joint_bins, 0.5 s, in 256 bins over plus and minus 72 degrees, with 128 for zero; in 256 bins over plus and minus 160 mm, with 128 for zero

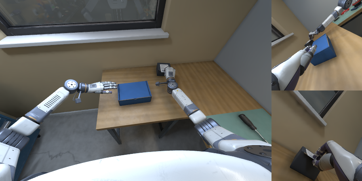R joints 24 27 -25 71 -67 -24 101, 739 -342 942, 78 -15 -61, 60 -12 79, 2, tips 15 37 124, 21 54 126, 4 55 126, -12 52 122, -28 50 109. L joints 38 45 -48 85 106 -53 -66, 552 158 931, 9 -33 -94, -25 90 -34, 29, tips 55 -104 74, 27 -143 96, 4 -153 102, -17 -145 97, -39 -121 88. Torso joints 798. Base. Head -7 52. Camera 124 -8 1502, 61 -7 -79, -12 -99 0

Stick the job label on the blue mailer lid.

119 139 126 156 157 115 104 0 128 133 127 128 125 127 129 126 128 128 127 127 128 128 128 128 128 128 128 128 128 128 78 128 128 128 128 128 128 128 128 128 128 128 128 128 128 128 128 128 128 128 128 128
